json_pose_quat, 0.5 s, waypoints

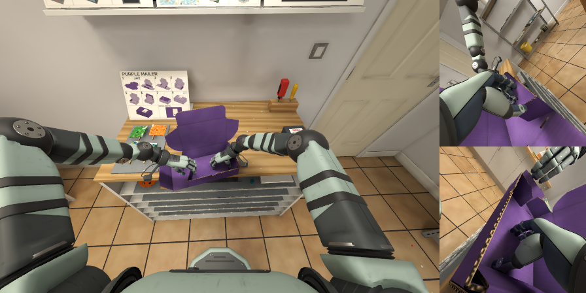R 539 -8 864, 0 1 -100, -4 100 1, 68, tips 14 -2 105, 18 78 105, 4 81 105, -10 79 102. L 456 138 952, 2 -25 -97, -5 97 -25, 35, tips 12 -17 105, 19 -69 105, 3 -62 105, -11 -62 102. Base. Head 0 50. Camera 126 -1 1522, 64 0 -77, 0 -100 0
{"right": {"position": [0.539, -0.008, 0.864], "rotation": [0.001, -0.020, 1.000, 0.005], "gripper": 0.068, "thumb": [0.014, -0.002, 0.105], "index": [0.018, 0.078, 0.105], "middle": [0.004, 0.081, 0.105], "ring": [-0.010, 0.079, 0.102]}, "left": {"position": [0.456, 0.138, 0.952], "rotation": [0.008, -0.027, 0.991, -0.127], "gripper": 0.035, "thumb": [0.012, -0.017, 0.105], "index": [0.019, -0.069, 0.105], "middle": [0.003, -0.062, 0.105], "ring": [-0.011, -0.062, 0.102]}, "base": [0.000, 0.000, 0.000], "head": [0.002, 0.874]}

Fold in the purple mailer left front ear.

{"right": {"position": [0.537, -0.011, 0.847], "rotation": [-0.004, -0.016, 1.000, 0.003], "gripper": 0.052, "thumb": [0.013, 0.018, 0.105], "index": [0.017, 0.068, 0.106], "middle": [0.003, 0.075, 0.105]}, "left": {"position": [0.394, 0.241, 0.932], "rotation": [0.039, -0.136, 0.945, -0.296], "gripper": 0.049, "thumb": [0.012, -0.008, 0.105], "index": [0.018, -0.071, 0.105], "middle": [0.003, -0.070, 0.105], "ring": [-0.011, -0.070, 0.102]}, "head": [0.005, 0.873]}
